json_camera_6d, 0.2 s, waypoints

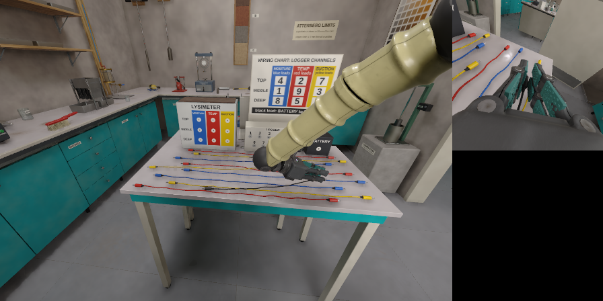R 352 89 647, 94 26 22, 8 46 -88, 12. Base. Camera 1318, 0 -88 -47
{"arm": {"position": [0.352, 0.089, 0.647], "rotation": [0.331, -0.848, -0.414, 0.082, 0.463, -0.882], "gripper": 0.012}, "base": [0.000, 0.000, 0.000]}

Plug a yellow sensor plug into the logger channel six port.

{"arm": {"position": [0.377, 0.122, 0.661], "rotation": [0.332, -0.847, -0.414, 0.085, 0.464, -0.882], "gripper": 0.000}, "base": [0.000, 0.000, 0.000]}
